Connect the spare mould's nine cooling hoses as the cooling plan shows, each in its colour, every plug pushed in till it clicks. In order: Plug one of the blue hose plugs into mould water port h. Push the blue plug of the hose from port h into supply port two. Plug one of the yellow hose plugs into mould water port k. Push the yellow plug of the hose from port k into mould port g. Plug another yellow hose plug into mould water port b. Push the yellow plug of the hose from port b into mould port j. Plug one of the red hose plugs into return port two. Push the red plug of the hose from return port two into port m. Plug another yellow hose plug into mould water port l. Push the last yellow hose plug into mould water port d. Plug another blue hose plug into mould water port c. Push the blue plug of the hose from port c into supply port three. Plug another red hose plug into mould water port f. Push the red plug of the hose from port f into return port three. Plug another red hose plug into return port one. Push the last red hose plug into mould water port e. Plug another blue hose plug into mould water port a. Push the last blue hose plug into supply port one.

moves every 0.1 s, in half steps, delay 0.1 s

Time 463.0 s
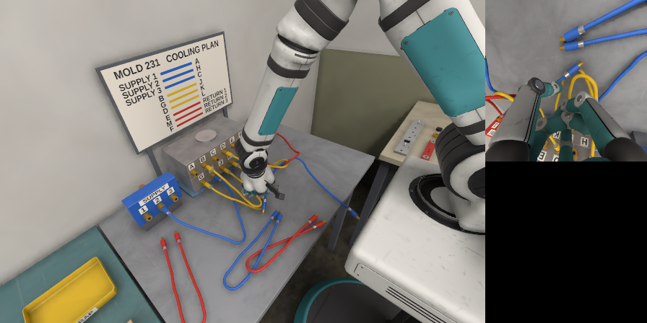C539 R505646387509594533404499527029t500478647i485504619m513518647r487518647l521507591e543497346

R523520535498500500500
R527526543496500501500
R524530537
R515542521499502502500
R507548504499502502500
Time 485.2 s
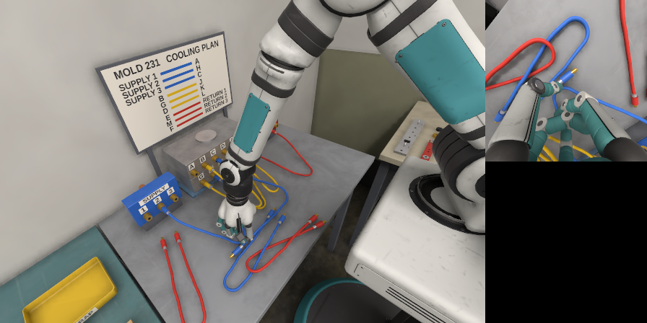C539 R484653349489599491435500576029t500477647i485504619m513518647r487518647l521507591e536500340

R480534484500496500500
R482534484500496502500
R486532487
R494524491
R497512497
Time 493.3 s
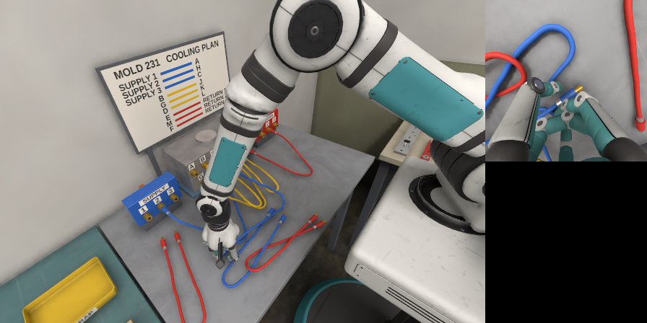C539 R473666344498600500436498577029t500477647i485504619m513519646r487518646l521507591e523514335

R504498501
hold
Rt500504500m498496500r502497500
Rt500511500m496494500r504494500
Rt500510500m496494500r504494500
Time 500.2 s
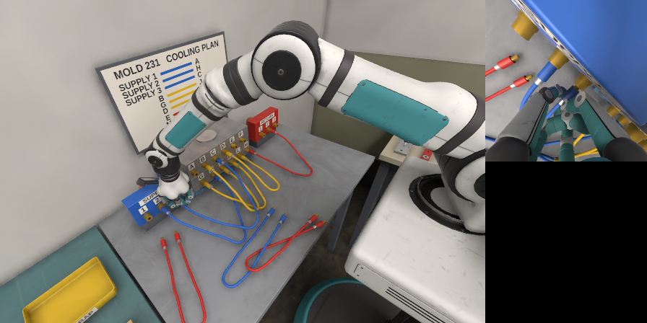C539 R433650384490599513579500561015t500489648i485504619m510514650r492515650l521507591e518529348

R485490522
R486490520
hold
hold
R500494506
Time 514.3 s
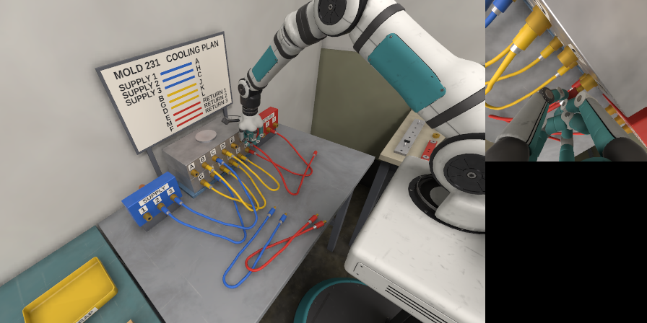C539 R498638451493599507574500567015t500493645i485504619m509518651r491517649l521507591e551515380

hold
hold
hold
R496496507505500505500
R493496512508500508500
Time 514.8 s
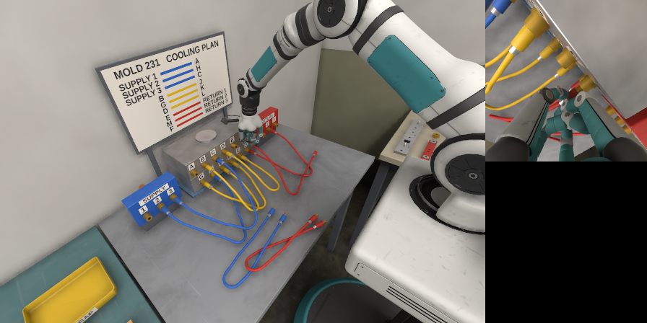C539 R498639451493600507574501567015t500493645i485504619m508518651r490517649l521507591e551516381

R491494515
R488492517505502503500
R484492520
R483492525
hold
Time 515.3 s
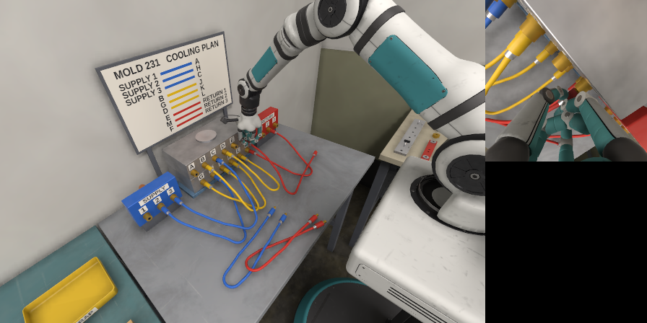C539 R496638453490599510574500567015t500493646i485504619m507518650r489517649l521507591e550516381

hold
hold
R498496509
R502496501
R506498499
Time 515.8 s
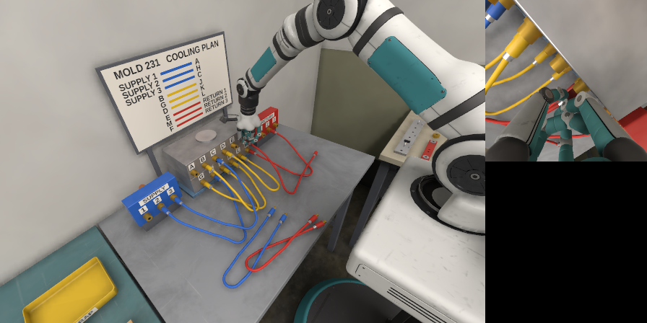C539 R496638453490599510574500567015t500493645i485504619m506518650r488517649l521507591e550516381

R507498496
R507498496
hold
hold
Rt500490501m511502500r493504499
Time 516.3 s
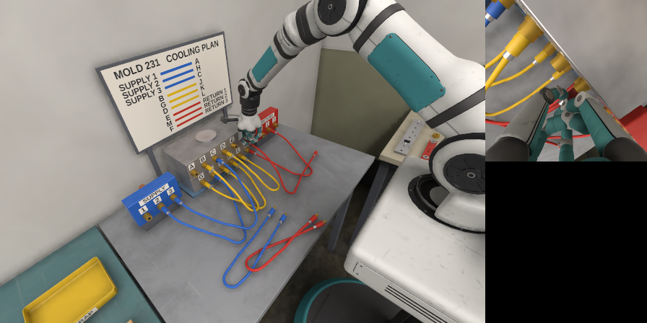C539 R496638453489599512574500567015t500492645i485504619m508517650r490517649l521507591e551514380

Rt500487503m514499500r492504500
Rt500487503m515499500r491503500
Rt500487502m513500499r494502499
Rt500491500m506505499r502499498
Rt500497499m500509499r505499499
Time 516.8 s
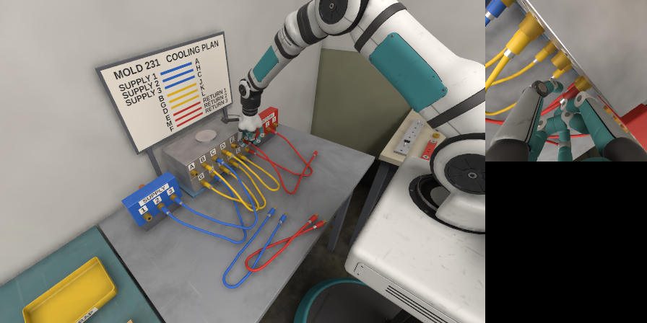C539 R497638453489599511574500567037t500476648i485504619m523518650r481520648l521507591e551514380

Rt500503498m492510499
Rt500503499m489500497r503499500
Rm492494497
Rt500501500
Rm499495499
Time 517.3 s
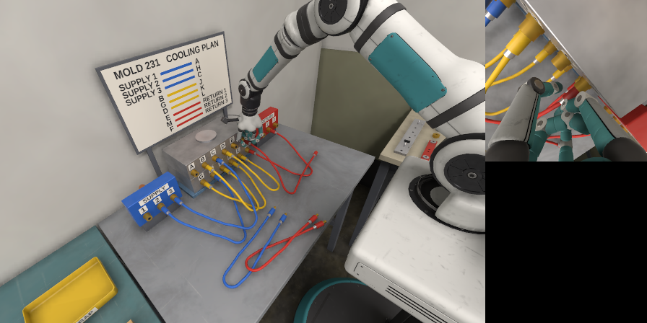C539 R497638453489599512574500567032t500477647i485504619m514522647r487519647l521507591e551514380

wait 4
R501500498
hold
hold
Rr500499500
Rm499499501r500498499
R507484494
R515460486r500498499
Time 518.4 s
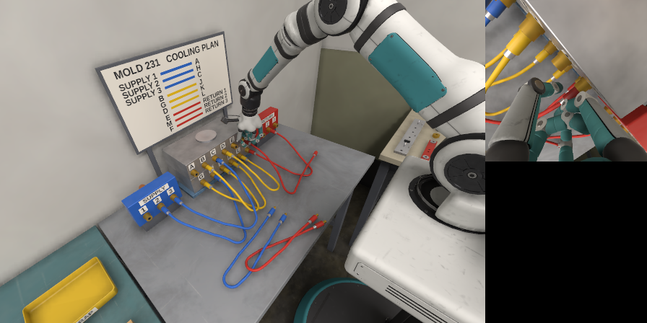C539 R497639453489599512574500567029t500478647i485504619m513518647r487518647l521507591e551514380

R542454485498488499500
R579474493497470497500m500500499r500501500
R582494500497466497500
R544500503497480497500
hold
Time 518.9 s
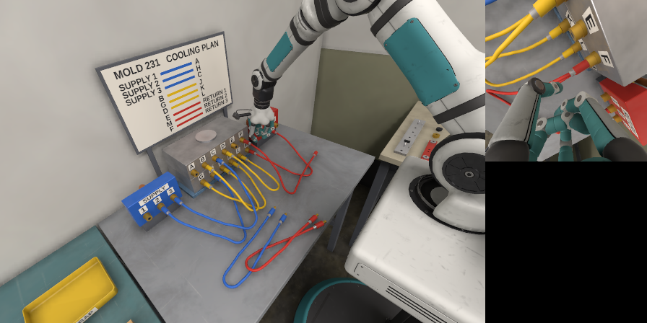C539 R510632450489599508562500578028t500478647i485504619m513517647r487518646l521507591e559506377

R500500498
hold
hold
R544496503497474497500
R582496508496446491500
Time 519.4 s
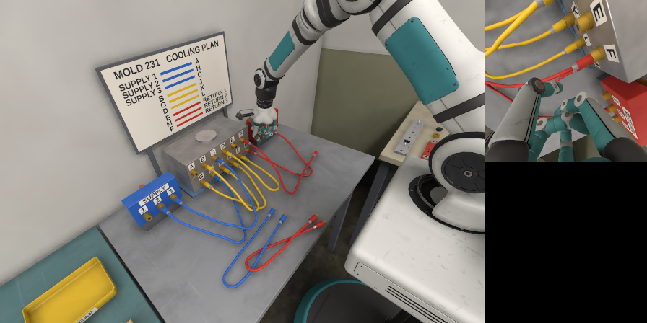C539 R511632451490599507560500580028t500478647i485504619m513518646r487518646l521507591e559506378

R596498511495434489500
R591500510497432488500
R589500509499430488500
R586500507501428487500
R586502507501428487500
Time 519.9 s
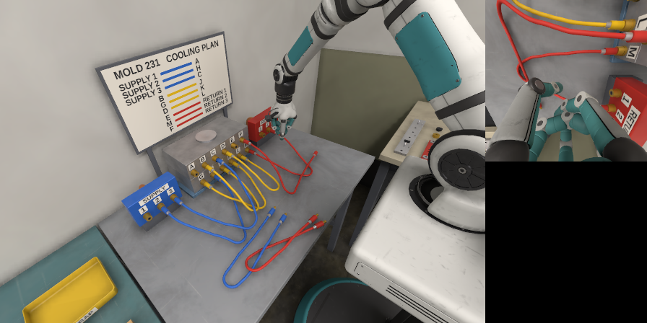C539 R535632453498600501505499600028t500478647i485504619m513518646r487518646l521507591e568504380

R586504507503428487500
R589508509505430488500
R591518508506432490500
R584536508506440490500
R570552507506450492500
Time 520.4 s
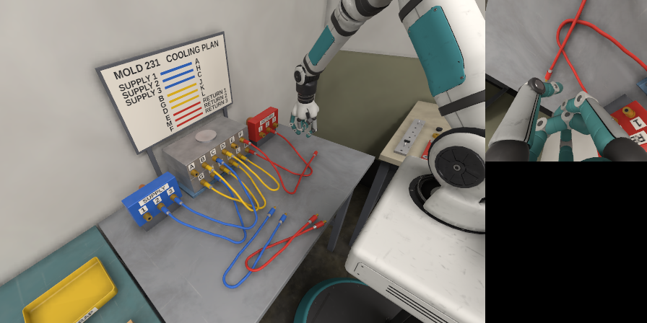C539 R559635456506600506441499581028t500478647i485504619m513518646r487518646l521507591e576502381

R542556504505468495500
R517548502503486497500
R504528499
hold
hold
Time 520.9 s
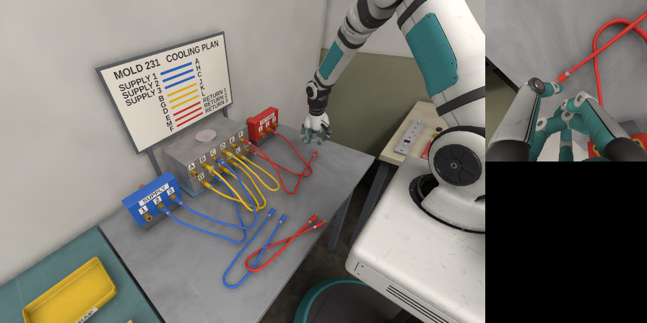C539 R569647457508599511422499563028t500478647i485504619m513518646r487518646l521507591e579507387

hold
R502520501495488505500
R505540503490478509500
R507542502489480507500
R504534501493484506500
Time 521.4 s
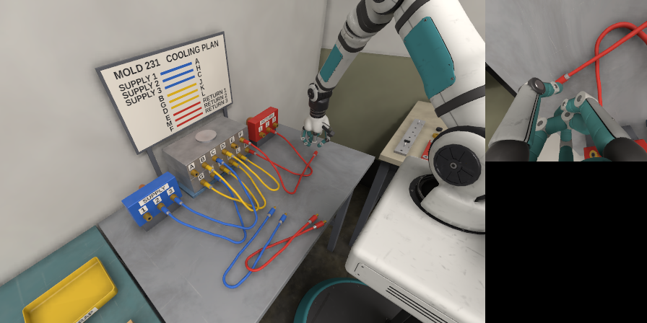C539 R570652458504600508418499557028t500478647i485504619m513518646r487518646l521507591e580510390

R504518499497490503500
hold
hold
R500498498
hold
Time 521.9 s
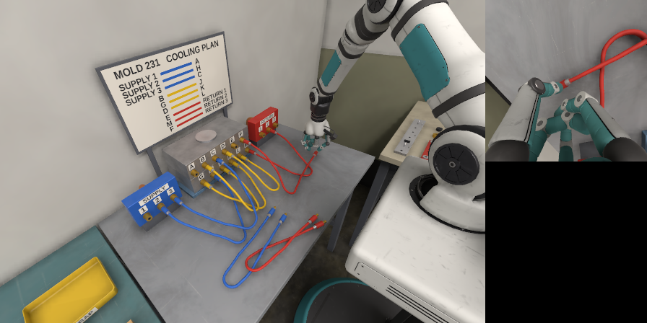C539 R570657458501600504413499550028t500478647i485504619m513518646r487518646l521507591e581514393

hold
hold
R500498498
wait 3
R507520494502502500500
R511540493505504497500
R509542496
R504530499
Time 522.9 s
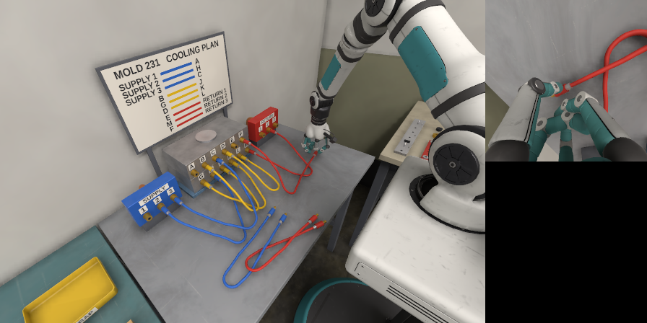C539 R571660458502600505414499551028t500478647i485504619m513518646r487518646l521507591e581517394

R502516500
hold
hold
hold
Rt500510500m496494500r505494500
hold
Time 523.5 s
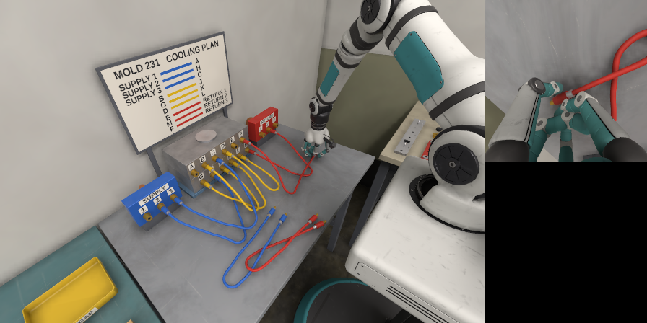C539 R572666458503600507414499551028t500478647i485504619m513518646r487518646l521507591e580519396

Rm496494500r505494500
Rt500505499m497495500r504494500
Rt500507497m495494499r504493499
Rt500511495m495494499r503493499
Rt500515491m494493498r504491498
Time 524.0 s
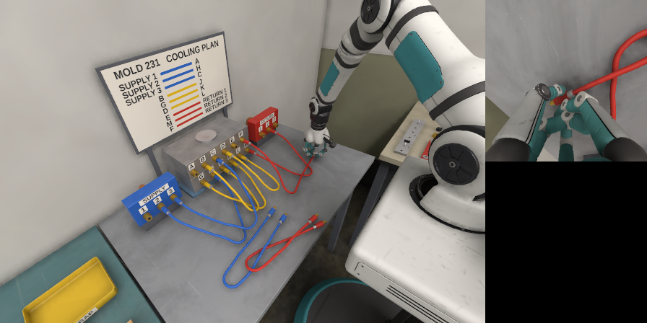C539 R572666458503600507414499551016t500485648i485504619m510513648r491514649l521507591e580519396

Rt500515491m492490495r506489495
Rm491488492r508485491
Rm493489493r507486492
hold
hold
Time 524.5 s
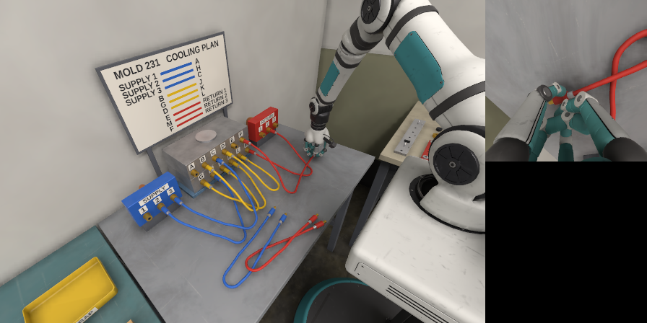C539 R572666458503600507414499551014t500486647i485504619m508513649r490513650l521507591e580519396

Rt500511494m501500498r504494496
Rt500525485m491487491r510487491
Rt500525486
Rt500522487
Rt500520488m491483491r510483490
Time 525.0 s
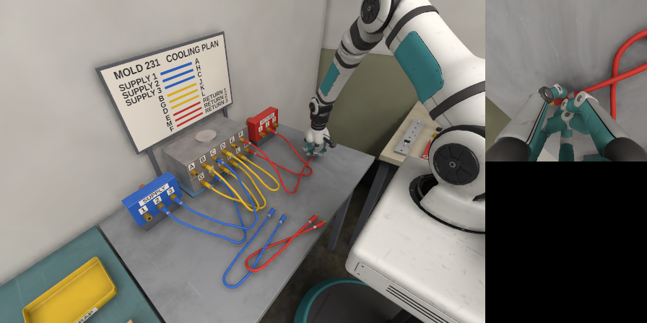C539 R572666458503600507414499551015t500490647i485504619m508515649r490515650l521507591e580519396

Rm491482490r510482490
hold
hold
hold
R500490498
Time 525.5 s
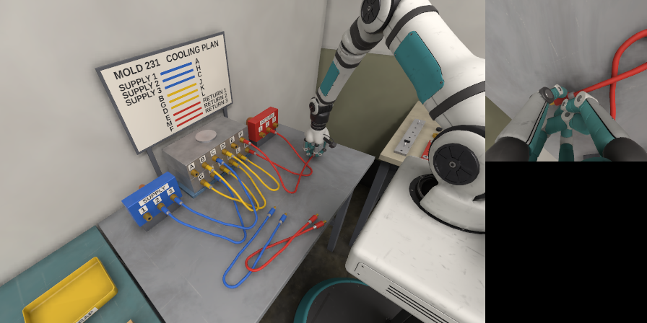C539 R572665458503600507414499551015t500489648i485504619m508515649r490515650l521507591e580519396

R498476499
R493456506500498500500
R489444513502490500500
R483444523502472500500
R478452528502454500500
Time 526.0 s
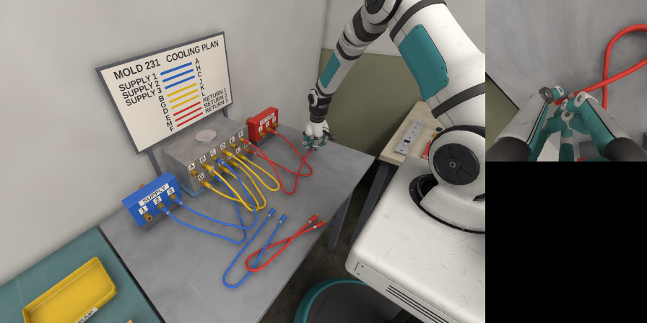C539 R570656460503600508411499546015t500490648i485504619m508515650r490515650l521507591e580515393

R477460532502446500500
R479470530502444500500
R479476530504442499500
R479480530504442499500
R479484530504442501500
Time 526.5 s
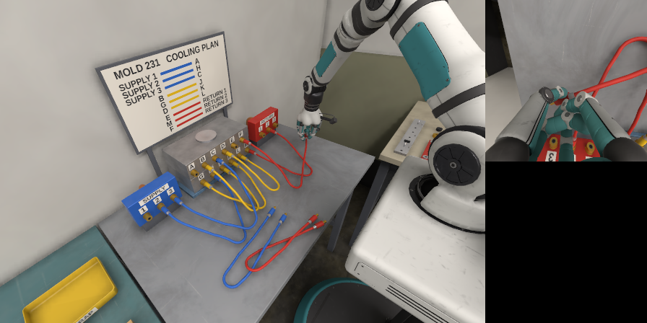C539 R563647469499599511400500496015t500490648i485504619m508516650r490516650l521507591e579513391

R479488530504442501500
R479490532504444501500
R478494534502444501500
R476496537502442501500
R471496542502444501500
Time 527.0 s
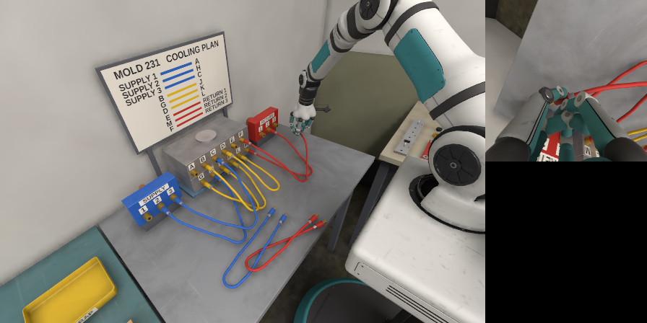C539 R557645478492599511417500445015t500490648i485504619m508516650r489515650l521507591e578517394

R463502548502452501500
R458510554503462503500
R458518547502478501500
R466522535
R482514517
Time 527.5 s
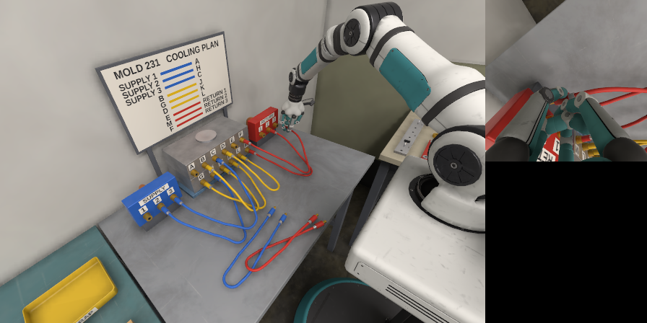C539 R546648492488599509440500420015t500490648i485504619m507516650r489515650l521507591e575531401

R495502503
hold
hold
hold
hold
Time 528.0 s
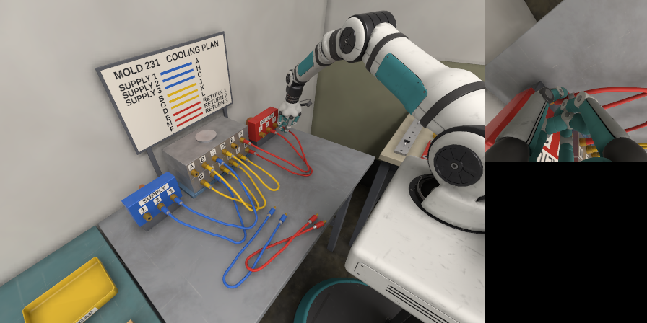C539 R544650493488599509440500420015t500490648i485504619m507516650r489515650l521507591e574535402

hold
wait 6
R501496498500498500500
R500496500500490502500
R499496504502482501500
R499498502502486501500
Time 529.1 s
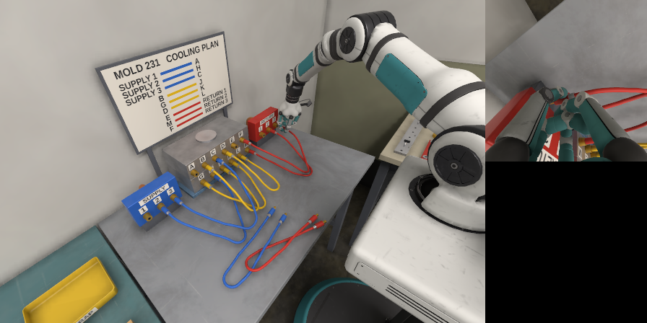C539 R544650493487599509442500418015t500490648i485504619m507516650r489515650l521507591e574535402

hold
hold
hold
R501498498
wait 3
R498496500500498500500
R493496504
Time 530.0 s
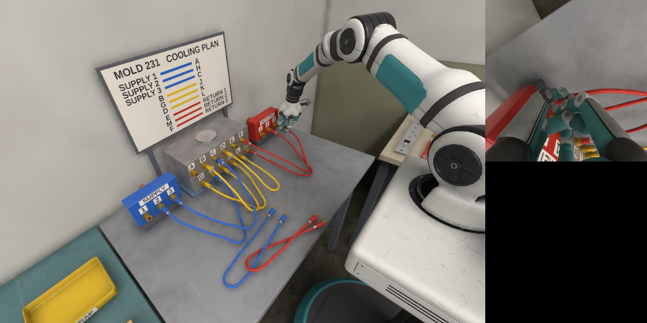C539 R544650494486599509447500415015t500490648i485504619m507516650r489515650l521507591e574536403

R489496507
R489498507
R491498506
R493496506
R497496503
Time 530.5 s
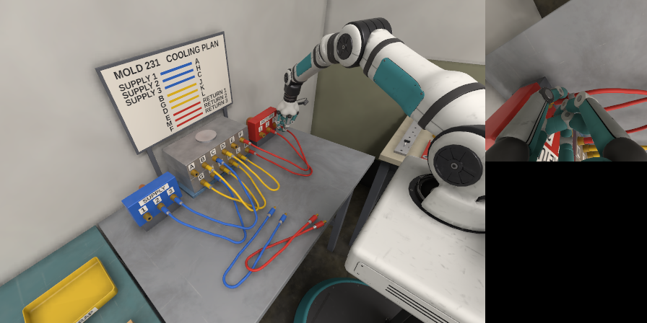C539 R542650496486599509448500415015t500490648i485504619m507516650r489515650l521507591e573539403

hold
R498498500
hold
hold
R493496504
